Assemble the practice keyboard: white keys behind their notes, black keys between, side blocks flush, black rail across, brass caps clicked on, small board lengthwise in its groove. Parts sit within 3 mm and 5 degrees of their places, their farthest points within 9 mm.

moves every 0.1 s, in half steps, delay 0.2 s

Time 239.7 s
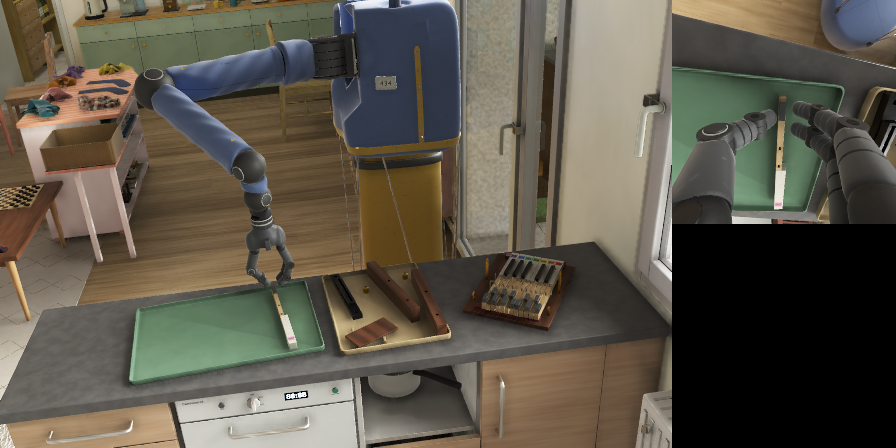C527 R434765693503600501597496524018t500479676i515520678m485520678e359637761

R502526504
R502520502
R502510504
R502502504
R502498502498502500500
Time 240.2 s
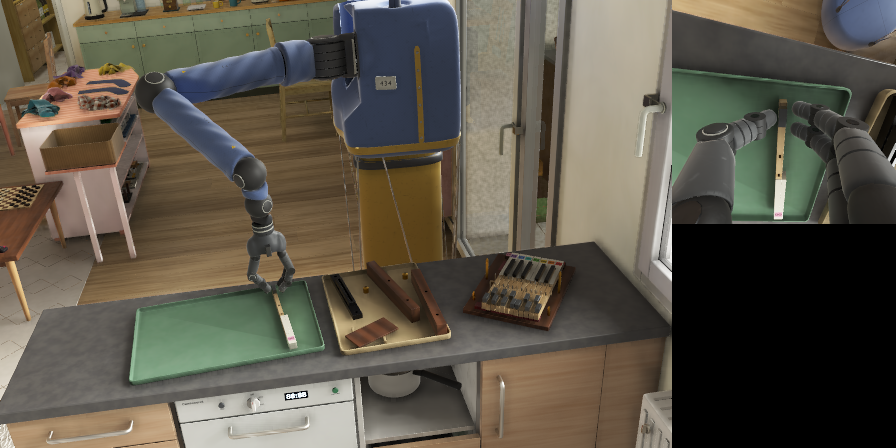C527 R434771693503600501597496524018t500479676i515520678m485520678e360639760

Rt500504500i500495499m500497500
R500496502m500496500
Rt500504500i500495500
Rt500504500i500496500m500496500
Rt500504500i500496500m500496500
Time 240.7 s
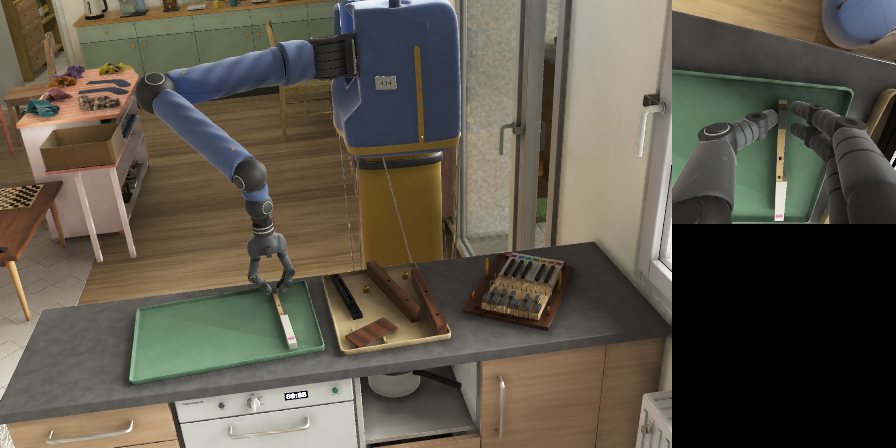C527 R434771693503600501597497523013t500481676i515517678m485518678e360639760

Rt500499500i500499500m500496500
Rt500501500m500500499
Rt500512495i500491496m500493497
Rt500523489i500483492m500485493
Rt500529484i500477489m500479490
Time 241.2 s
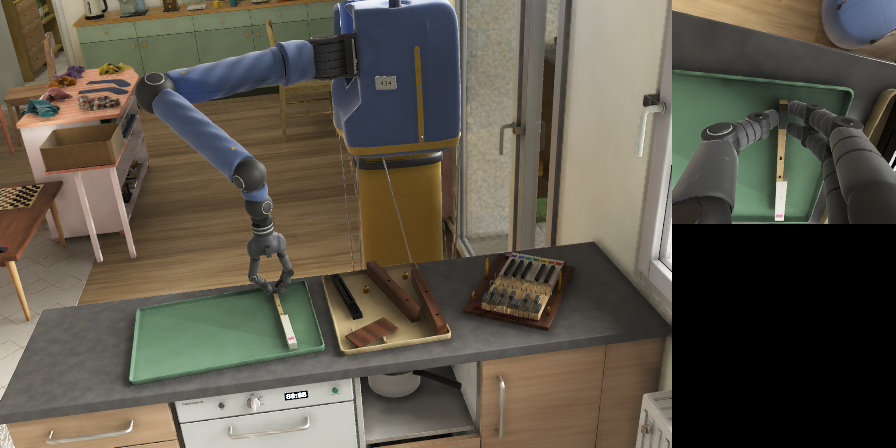C527 R434771693503600501597496523009t500483677i515514678m485514678e360639760

R502494502
R502484502t500526486
R502472502
R504454504
R504442504
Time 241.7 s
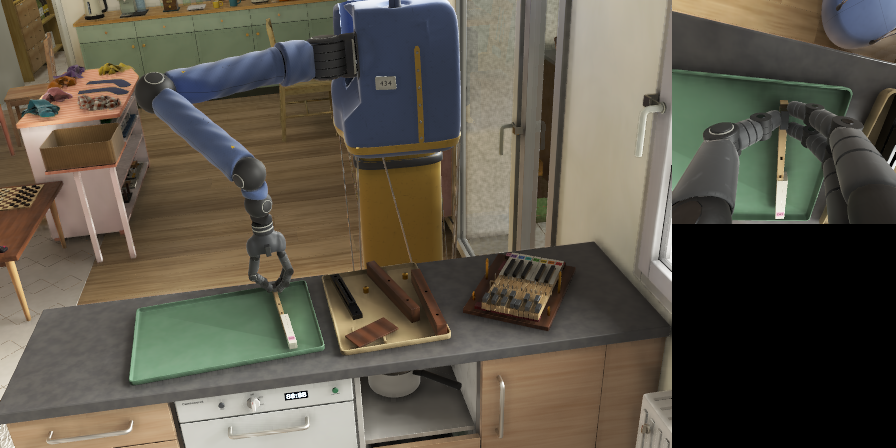C527 R434770693503600501597497523004t500486675i515513677m485514677e360639761

R502444502
R502458502e499486506
R502476500e500490502
Re498496502
hold
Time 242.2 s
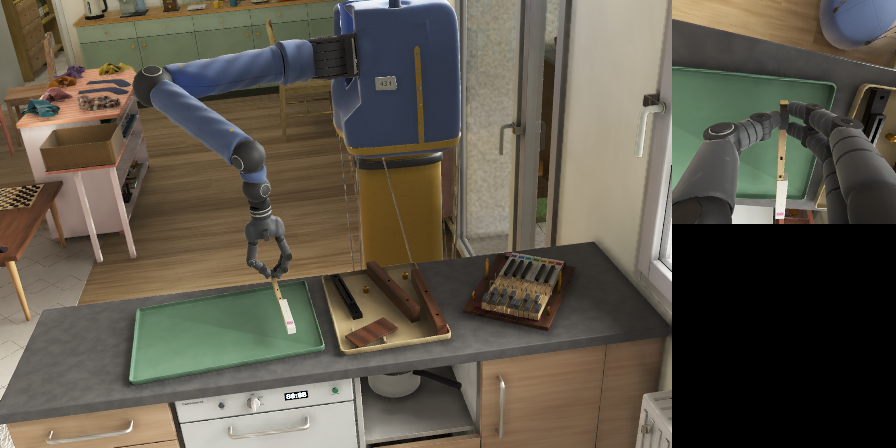C527 R434758693503600500597497523004t500486675i515513677m485514677e358635764

hold
hold
R502496504
hold
R502496504
hold
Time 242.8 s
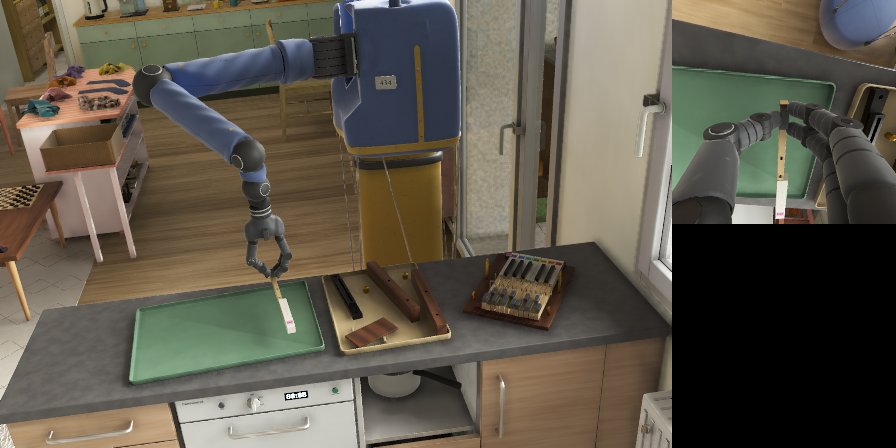C527 R434758693503600501597497523004t500486675i515513677m485514677e358634763

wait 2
R502482502
R502466504
R502444504
R508428499500496500500
R534424495500484500500
R567430485500468500500e529464453
